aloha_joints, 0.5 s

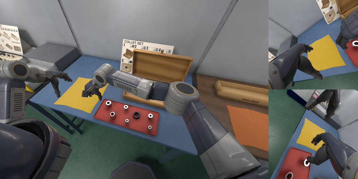R joints -30 82 -81 48 77 -54 2, 414 331 160, 0 0 -100, 24 97 0, 53, tips 15 13 124, 23 81 125, 7 81 125, -10 41 66, -22 39 59. L joints 93 56 -51 102 59 -92 -5, 396 497 216, 0 0 -100, -99 -15 0, 96, tips 15 12 123, 21 -106 124, 4 -106 125, -13 -107 122, -28 -104 102. Torso joints 647. Base. Head 14 49. Camera 114 20 645, 64 16 -76, 24 -97 0
[1.617, 0.970, -0.886, 1.787, 1.038, -1.609, -0.094, 1.00, 0.015, 0.012, 0.123, 0.021, -0.106, 0.124, 0.004, -0.106, 0.125, -0.013, -0.107, 0.122, -0.028, -0.104, 0.102, -0.517, 1.426, -1.422, 0.841, 1.345, -0.935, 0.026, 0.55, 0.015, 0.013, 0.124, 0.023, 0.081, 0.125, 0.007, 0.081, 0.125, -0.010, 0.041, 0.066, -0.022, 0.039, 0.059, 0.647, 0.000, 0.000, 0.000, 0.246, 0.851]

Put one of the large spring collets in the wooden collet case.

[1.622, 0.968, -0.884, 1.786, 1.041, -1.608, -0.100, 1.00, 0.015, 0.012, 0.123, 0.021, -0.106, 0.124, 0.004, -0.106, 0.125, -0.013, -0.107, 0.122, -0.028, -0.104, 0.102, -0.521, 1.428, -1.424, 0.841, 1.342, -0.936, 0.032, 0.56, 0.015, 0.013, 0.124, 0.023, 0.081, 0.125, 0.007, 0.081, 0.125, -0.010, 0.041, 0.066, -0.021, 0.039, 0.059, 0.647, 0.027, -0.024, -0.050, 0.246, 0.850]
